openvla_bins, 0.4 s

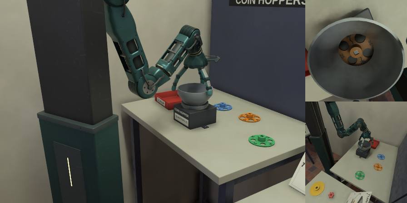R 181 -58 1269, 3 94 33, -48 30 -82, 148, tips 0 -92 148, 79 45 149, -79 45 149. Base. Camera 534, -3 -94 -34

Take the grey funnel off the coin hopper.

128 134 130 128 128 128 255 128 130 129 125 126 130 131 126 130 128 128 128
